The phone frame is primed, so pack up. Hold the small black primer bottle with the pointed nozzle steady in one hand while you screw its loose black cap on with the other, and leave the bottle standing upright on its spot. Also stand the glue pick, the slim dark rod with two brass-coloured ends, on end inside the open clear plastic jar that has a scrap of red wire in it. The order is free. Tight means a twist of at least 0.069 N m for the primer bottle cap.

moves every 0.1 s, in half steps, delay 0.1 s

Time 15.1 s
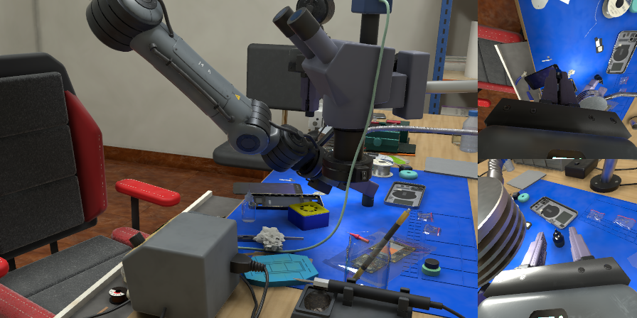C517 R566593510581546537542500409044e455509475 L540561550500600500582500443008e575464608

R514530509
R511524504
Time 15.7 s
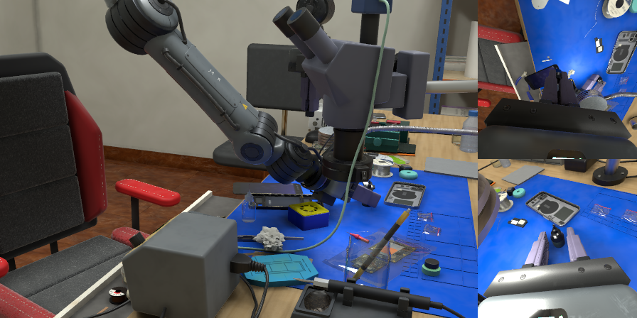C517 R568599512581546537541500409036e460510483 L540561550500600500582500443008e575464608

hold
R500500500
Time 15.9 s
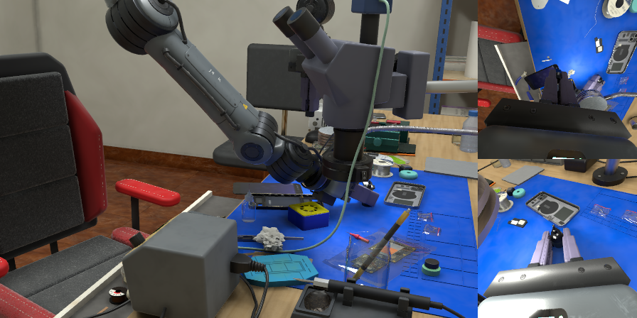C517 R568599512581545537542500409022e460510483 L540561550500600500582500443008e575464608

hold
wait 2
R490490503 L503498490500490500500
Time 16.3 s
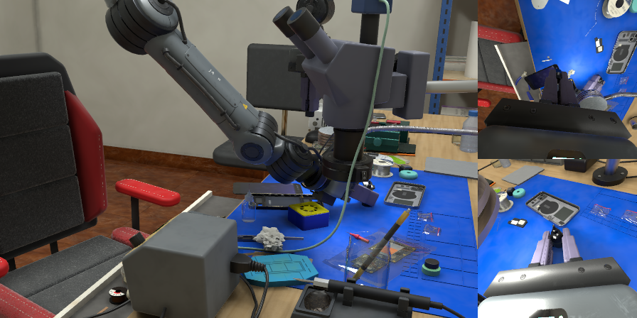C517 R568599512581546537542500409022e460510483 L540561550500600500582500443008e575464608

R476480505 L507494480500480500500
R466476508 L509492466500470500500e500492470
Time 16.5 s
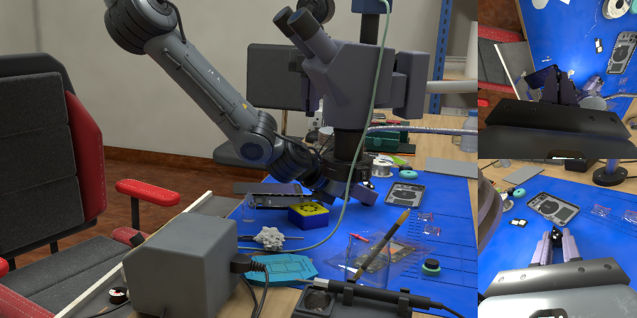C517 R566596513581546537541500409022e456510479 L541561548500600500586500449008e575464606

R459476516500502500500 L512490456500464500500e502478456
R452476526 L513488457500464500500e500482460
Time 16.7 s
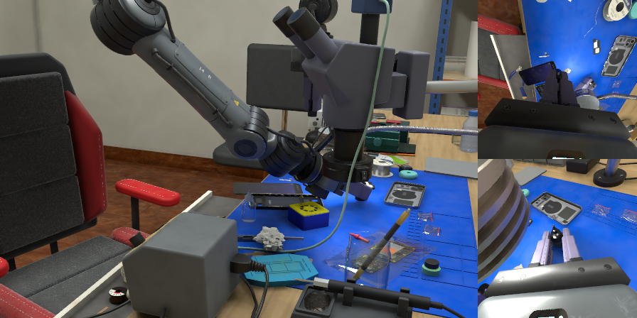C517 R561594514581546536541500409022e451510473 L542560543500600500592500462008e575462601

R444476533 L512490466500470500500e499492476
R438478547 L506502478500480500500
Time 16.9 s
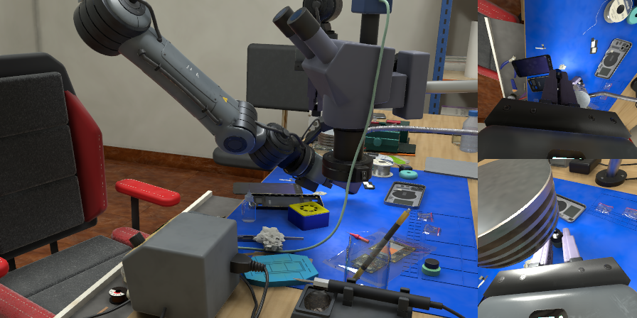C517 R555591518581546536540500409022e446510469 L544558539500600500596500473008e575461598

R439480559 L503514488500486500500
R454478568 L501528494
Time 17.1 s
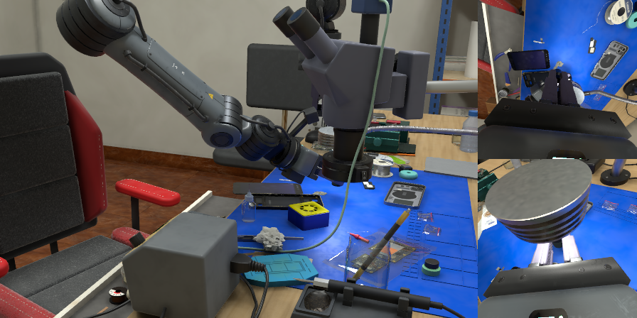C517 R550589522581546536540500409022e441510467 L544559537500600500597500477008e574462597

R475472569502498499500 L502536499
R492474559 L503534500
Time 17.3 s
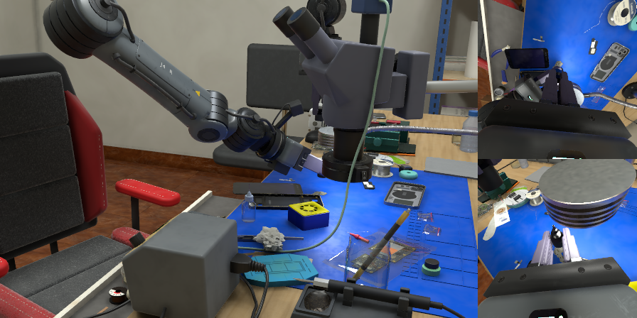C517 R545587530581546536541500409022e439511468 L544563537500600500598500479008e574465596

R502478542 L502524499
R504486522 L500514500
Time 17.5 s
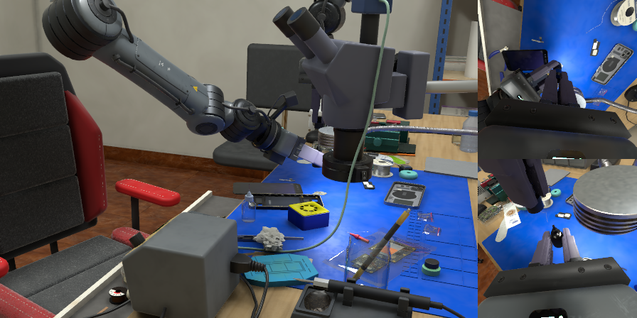C517 R545583537581546537541500409022e440512469 L544567537500600500598500479008e573466596

hold
hold
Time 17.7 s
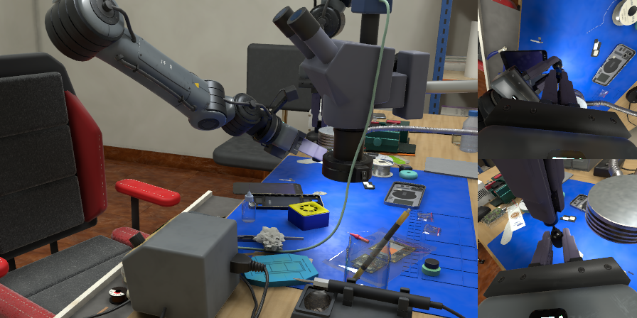C517 R545583538581545537541500409022e440512469 L544568537500600500598500479008e573467596

hold
L501506502
